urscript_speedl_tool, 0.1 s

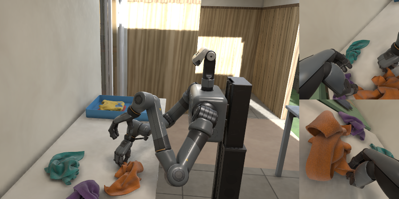R -120 789 1275, 0 100 0, -64 0 -77, 0, tips 17 49 118, 25 59 124, 6 54 122, -13 53 121. L -113 544 1137, 0 100 0, 96 0 -27, 45, tips 17 -16 124, 26 -78 125, 6 -78 124, -15 -78 121. Base. Camera 1605, 1 30 95, 100 -3 0

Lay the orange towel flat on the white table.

speedl(in_tool([-0.004, -0.005, -0.022, 0.00, 0.00, 0.00]), a=5) # right
rq_move(255) # right
set_thumb([0.000, 0.000, 0.000]) # right
set_index([0.000, 0.000, 0.000]) # right
set_middle([0.000, 0.000, 0.000]) # right
set_ring([0.000, 0.000, 0.000]) # right
speedl(in_tool([0.000, 0.000, 0.000, 0.00, 0.00, 0.00]), a=5) # left
rq_move(134) # left
set_thumb([0.000, 0.000, 0.000]) # left
set_index([0.000, 0.000, 0.000]) # left
set_middle([0.000, 0.000, 0.000]) # left
set_ring([0.000, 0.000, 0.000]) # left
set_base([0.000, 0.000, 0.00])
